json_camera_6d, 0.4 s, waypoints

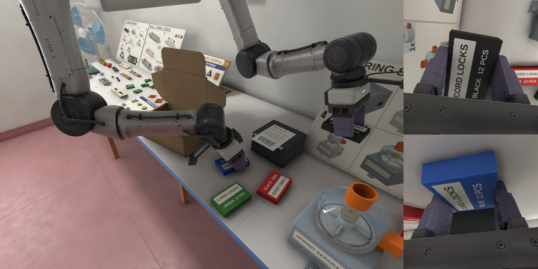R 99 74 624, 45 60 66, -44 -50 75, 54. L 363 -20 509, 25 91 34, -77 39 -50, 54. Base. Camera 446, -5 -82 -58
{"right": {"position": [0.099, 0.074, 0.624], "rotation": [-0.780, 0.625, -0.034, -0.435, -0.502, 0.747], "gripper": 0.054}, "left": {"position": [0.363, -0.020, 0.509], "rotation": [0.591, 0.133, -0.796, -0.768, 0.395, -0.504], "gripper": 0.054}, "base": [0.000, 0.000, 0.000]}

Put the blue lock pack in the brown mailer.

{"right": {"position": [0.090, 0.041, 0.611], "rotation": [-0.713, 0.690, -0.125, -0.539, -0.426, 0.727], "gripper": 0.042}, "left": {"position": [0.363, -0.020, 0.509], "rotation": [0.591, 0.133, -0.796, -0.768, 0.395, -0.504], "gripper": 0.042}, "base": [0.000, 0.000, 0.000]}
